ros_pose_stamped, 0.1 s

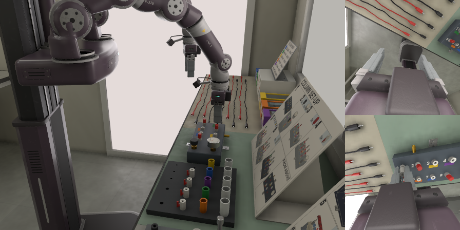R 528 -20 855, 1 1 -100, -28 -96 -1, 14. L 443 220 984, 0 0 -100, 0 -100 0, 94. Base. Camera 294 -1039 1297, 5 92 -38, 100 -6 -1
right_pose: {position: {x: 0.5279, y: -0.0200, z: 0.8550}, orientation: {x: -0.990, y: 0.141, z: -0.003, w: 0.005}}
right_gripper: {position: 0.0138}
left_pose: {position: {x: 0.4431, y: 0.2197, z: 0.9841}, orientation: {x: 1.000, y: 0.000, z: -0.001, w: 0.000}}
left_gripper: {position: 0.0940}
base: {forward: 0.0000, left: 0.0000, turn_left: 0.000}

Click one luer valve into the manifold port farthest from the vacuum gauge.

right_pose: {position: {x: 0.5272, y: -0.0201, z: 0.8395}, orientation: {x: -0.990, y: 0.140, z: -0.003, w: 0.005}}
right_gripper: {position: 0.0003}
left_pose: {position: {x: 0.4433, y: 0.2198, z: 0.9838}, orientation: {x: 1.000, y: 0.000, z: -0.002, w: 0.000}}
